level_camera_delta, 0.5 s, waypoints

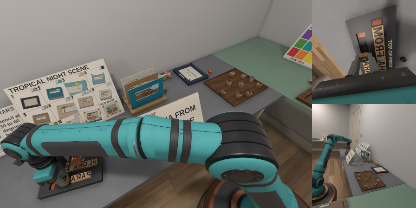R -384 585 178, 5 98 -17, -26 18 95, 24. Base. Camera 632, -4 73 68, 100 6 0

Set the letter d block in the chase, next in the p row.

R502500502501499500476 B500500500
